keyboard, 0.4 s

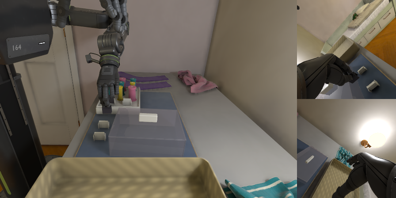R -91 9 285, 0 100 0, 99 0 -13, 81, tips 13 -10 103, 18 89 104, 3 90 105, -11 90 102, -24 88 86. L -123 245 466, 6 99 -11, -5 11 99, 0, tips 13 -33 104, 20 -44 105, 6 -45 105, -8 -34 50, -18 -33 45. Base. Camera 1143, 2 43 90, 100 -5 0

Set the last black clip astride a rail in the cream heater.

L> d28 r11 w88 l4 ring 0 0 -1 little 0 -1 -1
